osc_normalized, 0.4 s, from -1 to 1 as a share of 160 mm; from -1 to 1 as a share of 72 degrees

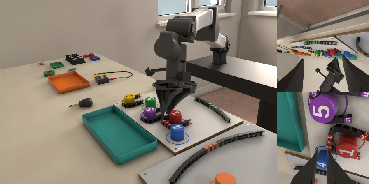R 594 -40 56, 30 30 -91, -95 8 -29, 18. L 265 148 107, 53 -61 -59, 60 76 -25, 75. Camera 982 476 392, -46 -80 -39, -85 52 -6

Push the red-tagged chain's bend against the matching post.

[-0.027, 0.005, 0.008, 0.023, -0.018, -0.366, 0.53, 0.000, 0.000, 0.000, 0.000, 0.000, 0.000, -1.00]
